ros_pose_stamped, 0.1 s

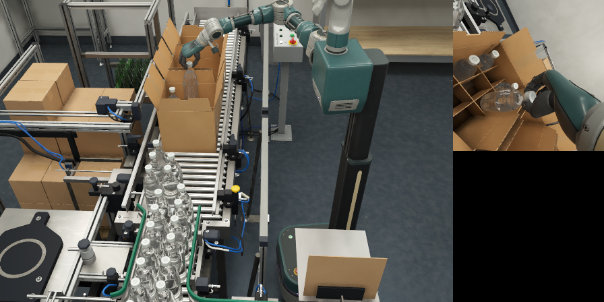R 590 -456 372, 10 -29 -95, 98 21 4, 17, tips 15 33 123, 22 65 125, 5 65 125, -13 62 122, -27 64 110. Base. Camera 522 1422 1436, -3 -76 -65, -100 7 -3
pose: {position: {x: 0.5897, y: -0.4558, z: 0.3722}, orientation: {x: 0.622, y: 0.767, z: -0.083, w: 0.133}}
gripper: {position: 0.0167}
thumb: {thumb_x: 0.0150, thumb_y: 0.0334, thumb_z: 0.1232}
index: {index_x: 0.0216, index_y: 0.0651, index_z: 0.1249}
middle: {middle_x: 0.0051, middle_y: 0.0651, middle_z: 0.1250}
ring: {ring_x: -0.0126, ring_y: 0.0616, ring_z: 0.1215}
little: {little_x: -0.0272, little_y: 0.0636, little_z: 0.1097}
base: {forward: 0.0000, left: 0.0000, turn_left: 0.000}

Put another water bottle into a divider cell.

pose: {position: {x: 0.5891, y: -0.4563, z: 0.3693}, orientation: {x: 0.622, y: 0.767, z: -0.083, w: 0.134}}
gripper: {position: 0.0014}
thumb: {thumb_x: 0.0165, thumb_y: 0.0606, thumb_z: 0.1112}
index: {index_x: 0.0201, index_y: 0.0448, index_z: 0.1172}
middle: {middle_x: 0.0053, middle_y: 0.0519, middle_z: 0.1180}
ring: {ring_x: -0.0126, ring_y: 0.0624, ring_z: 0.1215}
